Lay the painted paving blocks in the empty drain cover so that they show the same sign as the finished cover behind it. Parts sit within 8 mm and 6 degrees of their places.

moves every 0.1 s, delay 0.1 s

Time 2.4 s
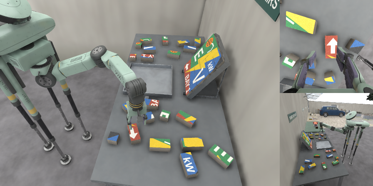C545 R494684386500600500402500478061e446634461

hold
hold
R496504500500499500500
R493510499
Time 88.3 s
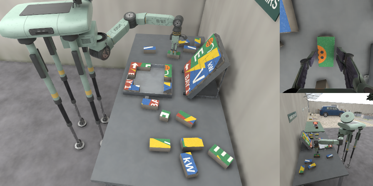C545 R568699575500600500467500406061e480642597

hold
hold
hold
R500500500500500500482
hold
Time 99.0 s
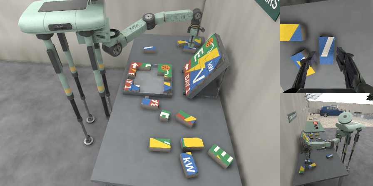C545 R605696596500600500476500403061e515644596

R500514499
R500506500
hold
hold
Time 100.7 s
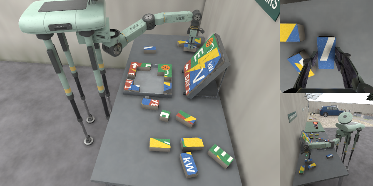C545 R605691596500600500474500403051e515643595

R487472487500510500500
R474481477500519500500
R461490466500528500500
R453496457500534500500
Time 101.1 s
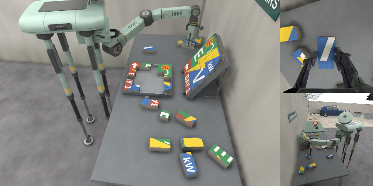C545 R595684587501600501451501413051e506637602

R451499453499536501500
R452499450499537501500
R452499449499537501500
R453499447500538501500
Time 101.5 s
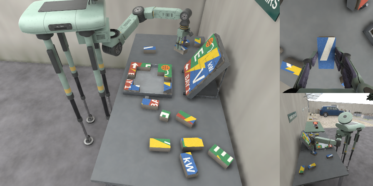C545 R575684567501600501414501449051e495635610

R455499448500537502500
R456499445500538502500
R458499446499537501500
R458499443499538501500
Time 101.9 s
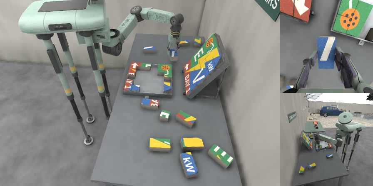C545 R556684546501600501400501500051e494635611

R460499444499537501500
R461499442500538501500
R463499442500537501500
R465499441499537501500
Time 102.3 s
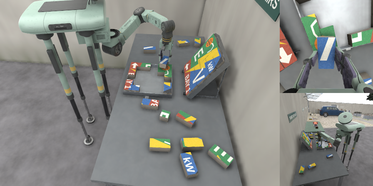C545 R539684523501600501414500551051e503636604

R465499438499538501500
R467499439499537500500
R468498439499537500500
R469499438499537500500
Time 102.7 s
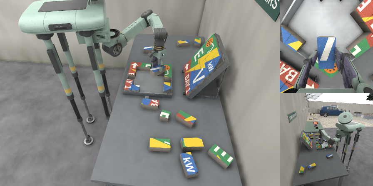C545 R525685498501600500453500588051e518636587

R472499440500535501500
R476500445500532501500
R479500451499529500500
R484501462499522500500
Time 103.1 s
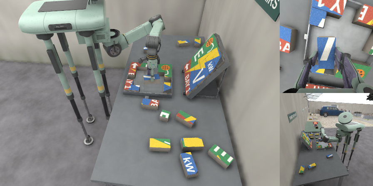C545 R513685475500600501498499600051e530636563

R490501475499514500500
R495500485499508500500
R498500493500504500500
R499499498
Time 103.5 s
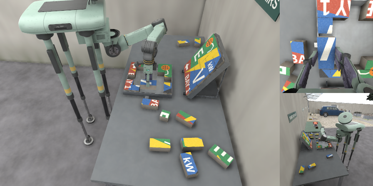C545 R510686468500600500513500599051e532636555

R500499500500500500500
R500498500
hold
hold
R499500501
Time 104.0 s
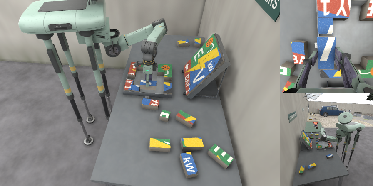C545 R510686468500600500513500599051e532636555

R499502502
R499503501
R499504500
R499510500
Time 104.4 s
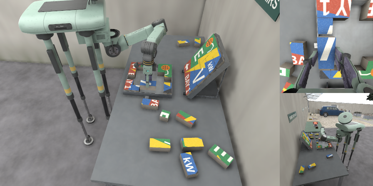C545 R510687468500600500513500599051e532637555

R500517500
R499521500
R497520498
R496515498
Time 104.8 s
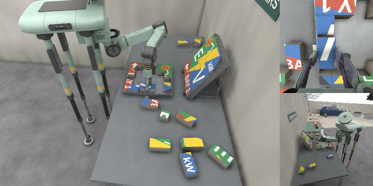C545 R509696468500600500513500599051e534641555

R496507497
R498502499
hold
hold
R500500500500500500510
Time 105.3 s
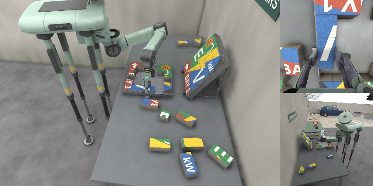C545 R508698467500600500513500599051e534642554

hold
hold
R500500500
hold
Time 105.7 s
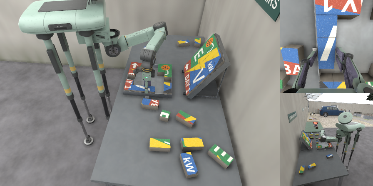C545 R508698467500600500513500599061e534642554

hold
R500497500
R500491500
R502483496
R505476490500501500500
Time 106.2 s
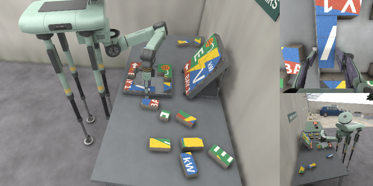C545 R508696467500600500513500599061e534640554

R510477477500503500500
R518486463500506500500
R524495451500507500500
R527499445500508500500
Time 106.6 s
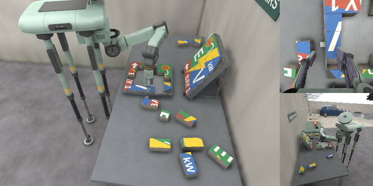C545 R514688456500600500519500598061e534638541

R528500441499508499500
R528501442499508499500
R528502445499508499500
R525503451499507499500
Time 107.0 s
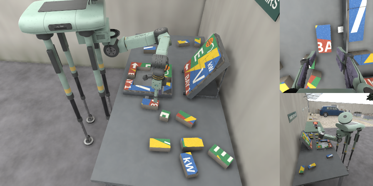C545 R525688432499600501530500595061e533640518

R520503460499505499500
R515503469499504499500
R510503481499503499500
R505502491
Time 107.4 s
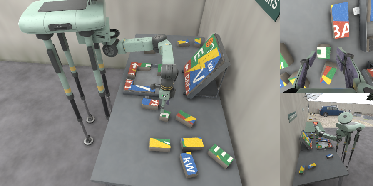C545 R532689416499600501537500593061e529642505

R503501496
hold
hold
hold
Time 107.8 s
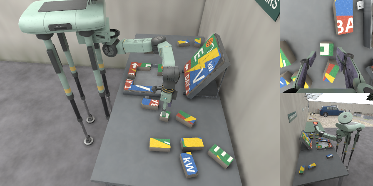C545 R533689415500600500537500593061e529642504

R500505500
R501510500
R501518500500501500500
R501522500
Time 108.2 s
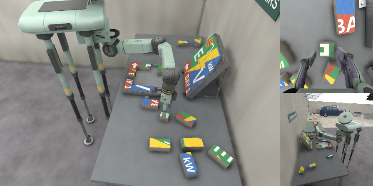C545 R533693415500600500538500593061e529644505

R500520500
R500514500
R500507500
hold
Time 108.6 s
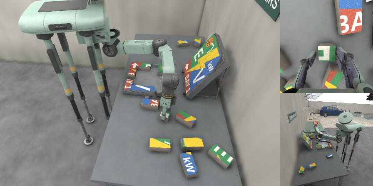C545 R533700415500600500538500592061e530647505

hold
hold
R500499500500500500482
hold
hold
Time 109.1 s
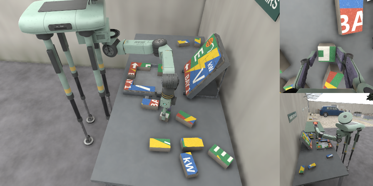C545 R533700415500600500538500592053e530647505

hold
hold
hold
R500497500
R500492500500500500490
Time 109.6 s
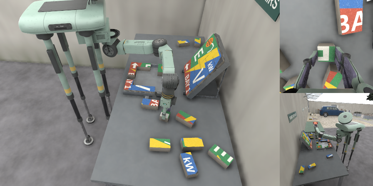C545 R533700415500600500538500592051e530647505

R500483500
R500474500
R499469504
R498471512500499500500
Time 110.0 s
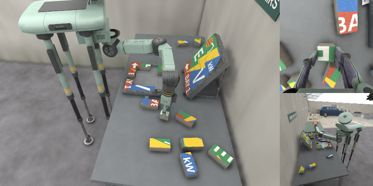C545 R533692415500600500538500592051e529642505

R498478526500498500500
R497487543500497500500
R495495556500496501500
R494499564501496501500
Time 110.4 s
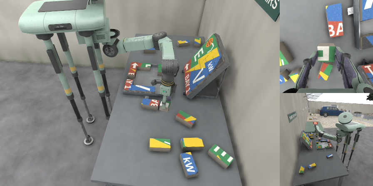C545 R532684431501600499535501594051e533638521

R493500568501496501500
R493500567501496501500
R493500569501495501500
R493500568501495501500
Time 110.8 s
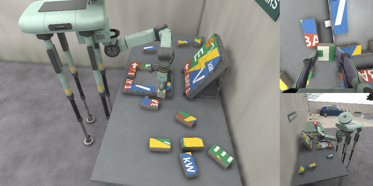C545 R530684455501600499530501595051e534638549

R493500568501496501500
R493500567501496501500
R493499569501495501500
R493499568501495501500e464496565
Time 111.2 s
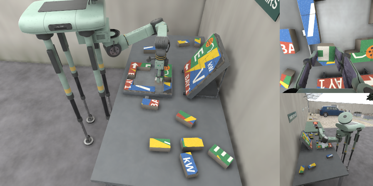C545 R528684487500600499523500597051e527641576

R494500569501496500500e456494565
R494500566501496500500e455503559
R494501563500496501500e450503554
R494502557500496501500e448498546
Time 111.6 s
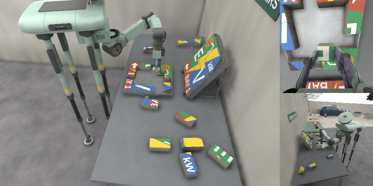C545 R526685514500600499517501599051e508641602

R495501546501497500500e457500534
R497501533501498500500e471506522
R499502521e483507513
R499501511
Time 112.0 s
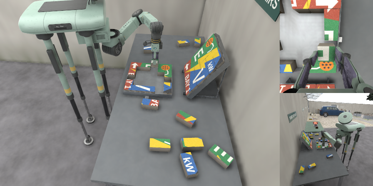C545 R524685528500600500514500599051e494643613

hold
R500499501
hold
hold
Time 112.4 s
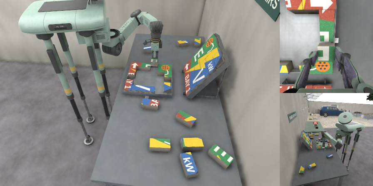C545 R524685530500600500514500599051e494643613

R500503500
R501508500
R500515500
R500520500
R500522501
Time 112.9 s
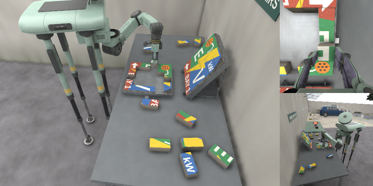C545 R524690530500600500514500599051e494646614

R500521502
R500515503
R500508503
R500503502
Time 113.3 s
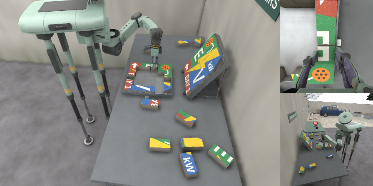C545 R525698531500600500514500599051e493650615

hold
R500500501
hold
R500501501500500500510
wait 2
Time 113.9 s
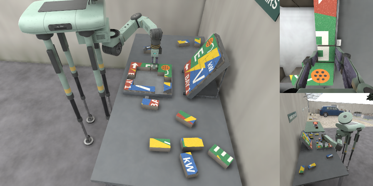C545 R525698532500600500513500599053e493650616

hold
R500498500
R500493500
R500487501
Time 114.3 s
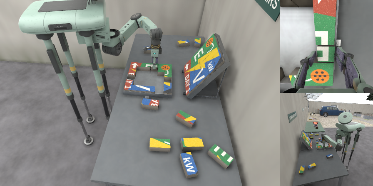C545 R525698532500600500513500599061e493650616

R499479508
R498475519500499500500e476480507
R496481537500498500500e456482515
R493490554500497500500e437487520
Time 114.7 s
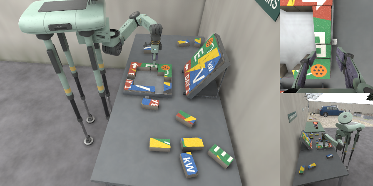C545 R524689540500600500512500599061e483644619

R491497566500496501500e428498521
R491500571500496501500e425498515
R491501572501496500500e430500508
R491501571501497500500e440507504
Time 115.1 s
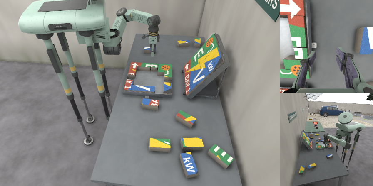C545 R521688564500600499508501600061e453643626

R491502564501497500500e456513501
R493503556501497500500e466514500
R495503542501498500500
R497503530501498500500
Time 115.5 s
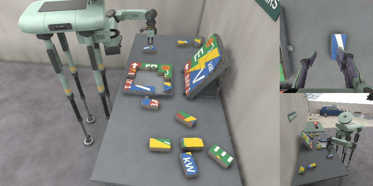C545 R518689589500600499503501600061e437649627

R499502518
R500501508
R500501502
hold
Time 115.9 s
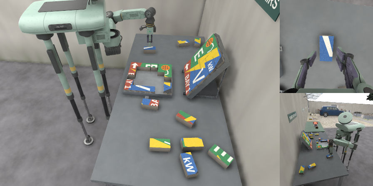C545 R518689596500600500502500600061e435650627

hold
hold
R500504499500501501500
R501509498500502501500
R501517498500502500500
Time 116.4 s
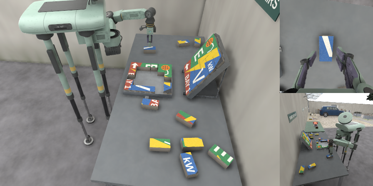C545 R518691596499600500503500600061e436651627

R500521499
R500519500
R500513500
R500507500
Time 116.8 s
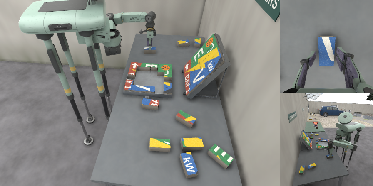C545 R518698596500600500504500600061e435655628

hold
hold
hold
R500500500500501500482
hold
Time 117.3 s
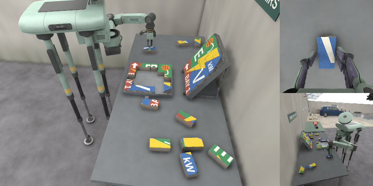C545 R518699596500600500504500600060e435655628

R500500500500500500500
hold
hold
hold
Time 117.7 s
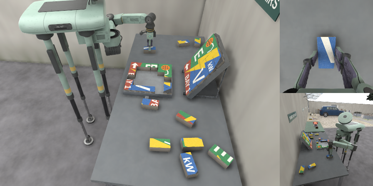C545 R518699596500600500505500600051e435655628

R500497500
R500492500
R500482500
R500473500
